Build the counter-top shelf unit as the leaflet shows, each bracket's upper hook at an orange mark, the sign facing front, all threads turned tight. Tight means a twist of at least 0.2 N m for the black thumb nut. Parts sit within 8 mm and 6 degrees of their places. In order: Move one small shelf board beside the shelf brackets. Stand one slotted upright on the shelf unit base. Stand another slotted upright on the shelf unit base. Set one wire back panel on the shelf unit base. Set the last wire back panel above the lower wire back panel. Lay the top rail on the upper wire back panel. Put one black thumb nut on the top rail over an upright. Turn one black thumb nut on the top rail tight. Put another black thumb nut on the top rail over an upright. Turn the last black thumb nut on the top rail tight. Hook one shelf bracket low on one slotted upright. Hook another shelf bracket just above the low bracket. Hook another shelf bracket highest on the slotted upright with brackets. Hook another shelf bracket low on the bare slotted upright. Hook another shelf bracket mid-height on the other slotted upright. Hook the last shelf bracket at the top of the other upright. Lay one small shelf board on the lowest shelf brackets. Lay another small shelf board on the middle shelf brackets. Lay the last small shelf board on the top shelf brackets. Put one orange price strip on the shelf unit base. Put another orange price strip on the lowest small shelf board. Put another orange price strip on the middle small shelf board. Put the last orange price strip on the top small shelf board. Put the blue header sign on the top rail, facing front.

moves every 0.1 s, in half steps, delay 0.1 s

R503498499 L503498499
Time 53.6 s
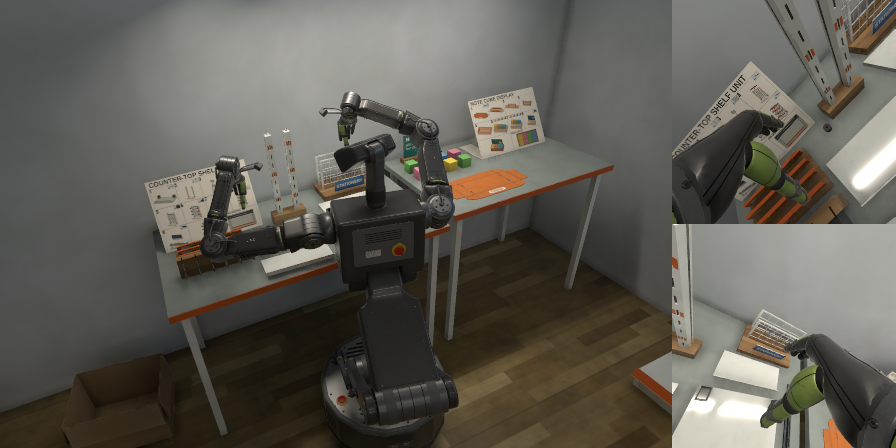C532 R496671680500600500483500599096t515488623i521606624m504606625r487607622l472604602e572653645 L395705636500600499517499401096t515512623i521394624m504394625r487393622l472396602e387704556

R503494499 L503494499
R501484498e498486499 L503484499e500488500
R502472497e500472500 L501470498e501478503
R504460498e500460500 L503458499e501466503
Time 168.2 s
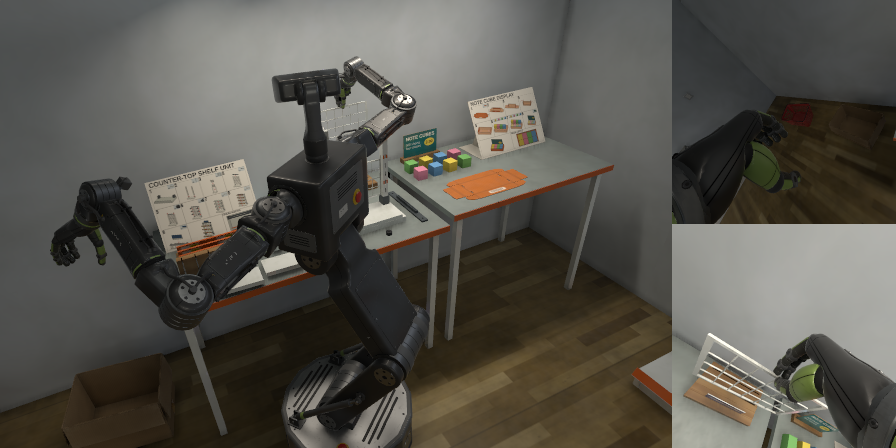C532 R496640724498599512458488590000t515538624i524553625m506553625r490542556l478542551e552627644 L341645467491600501597509478056t515489624i521418625m504417625r487418622l473415609e415641417

R514412429495500495500
R514412429495498495500
R514412429
R514416429496498497500
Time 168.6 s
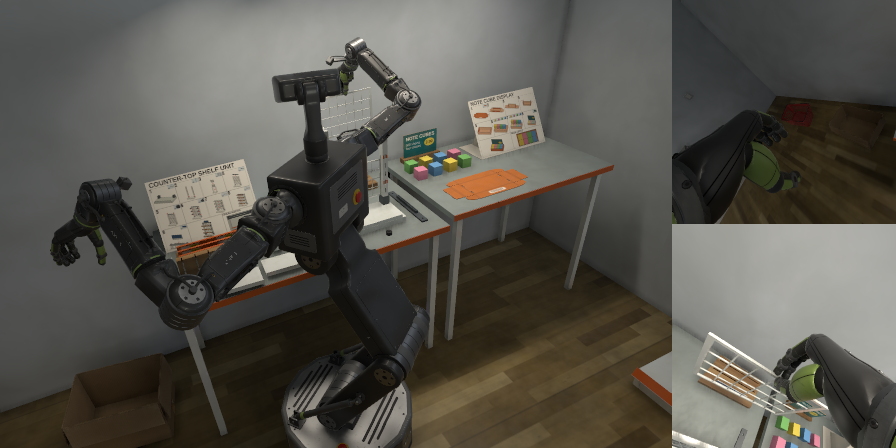C532 R500621709501600510458492590000t515538624i524553625m506554625r490542556l478542551e554622641 L341645467491600501597509478056t515489624i521418625m504417625r487418622l473415609e415641417

R514420429497498495500
R511426431497498495500
R510436437496500497500e506448467
R509446445496500497500i499496499r500501500e509442455
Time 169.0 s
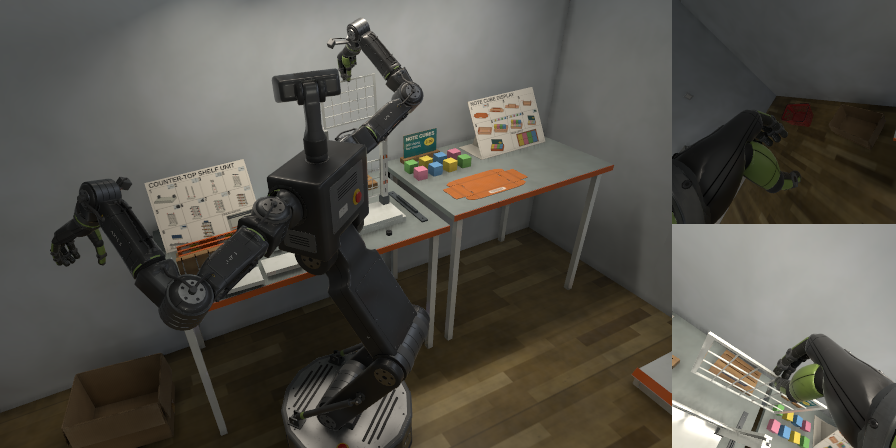C532 R504606694504600508457494590000t515538624i524553625m506554625r490542556l478542551e555612636 L341645467491600501597509478056t515489624i521418625m504417625r487418622l473415609e415641417

R506460458e508456461
R504472470
R503482482498500500500
R502490492
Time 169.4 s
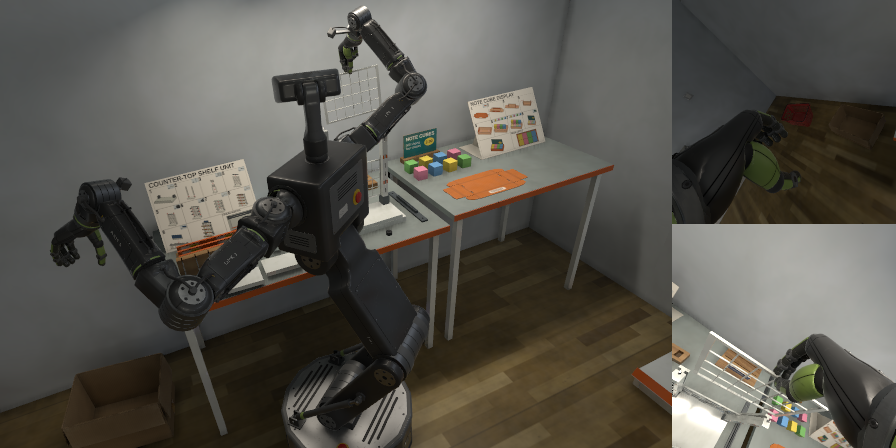C532 R505600687505600507457496590000t515539624i524553626m506554625r490543556l478542551e556605630 L341645467491600501597509478056t515489624i521418625m504417625r487418622l473415609e415641417

hold
hold
hold
R498498500
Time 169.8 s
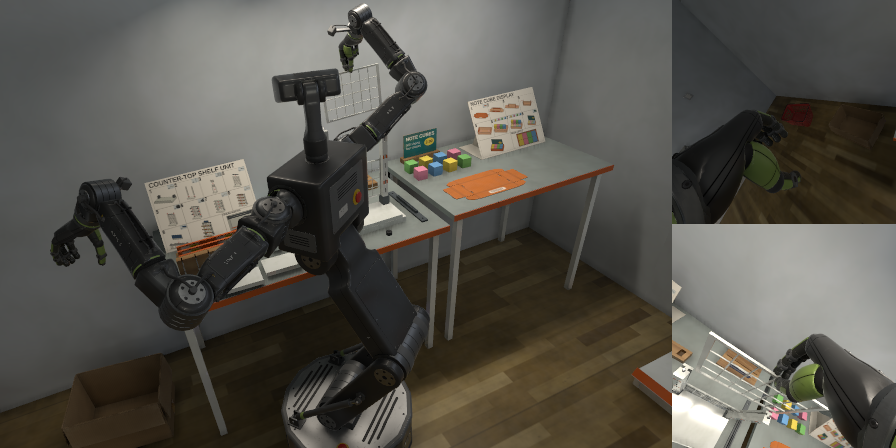C532 R505599686505600507457496590000t515539624i524553626m506554625r490543556l478542551e556605630 L341645467491600501597509478056t515489624i521418625m504417625r487418622l473415609e415641417

hold
hold
hold
hold
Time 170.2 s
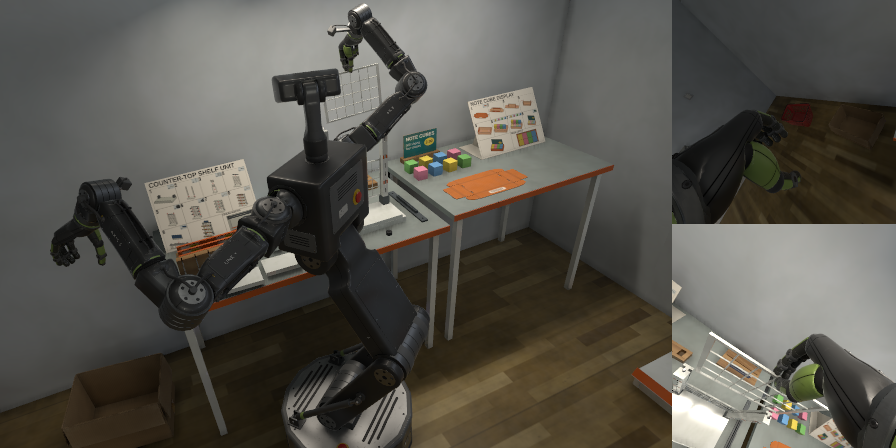C532 R505599686505600507457496590000t515539624i524553626m506554625r490543556l478542551e556605630 L341645467491600501597509478056t515489624i521418625m504417625r487418622l473415609e415641417

R500500502
hold
hold
hold
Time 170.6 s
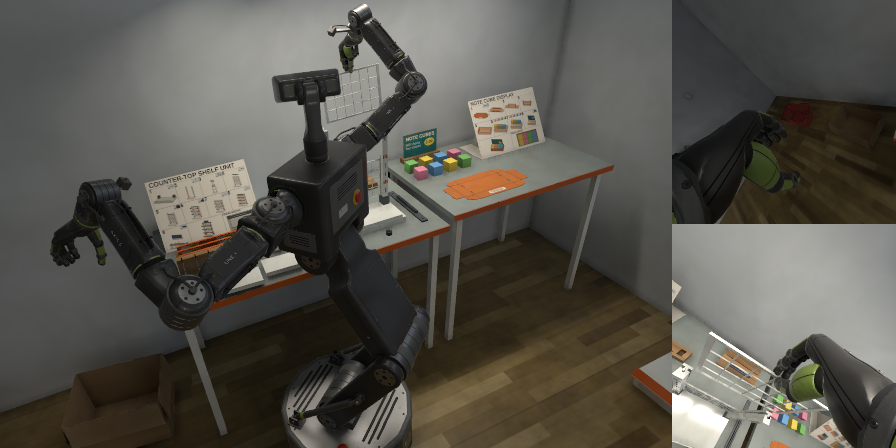C532 R505599686505600507457496590000t515539624i524553626m506554625r490543556l478542551e556605630 L341645467491600501597509478056t515489624i521418625m504417625r487418622l473415609e415641417

R498506500500498500500
R496516499500496500500
R496520497500496500500e508514500
R498518498500496498500e509508494
